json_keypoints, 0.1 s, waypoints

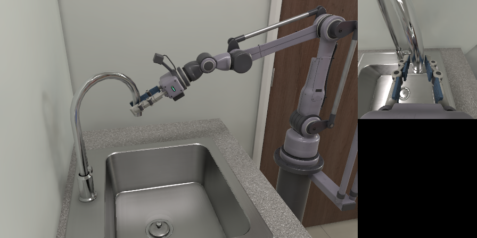R 563 -14 408, 86 -5 -50, -6 -100 0, 35. Camera 614 827 765, -19 -88 -43, -98 21 0
{"arm": {"points": [459.5, -8.3, 468.3, 564.5, 13.3, 407.8, 561.5, -41.4, 407.8]}}

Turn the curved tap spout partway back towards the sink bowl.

{"arm": {"points": [458.9, -9.9, 468.1, 563.9, 20.0, 407.4, 560.7, -49.7, 407.4]}}
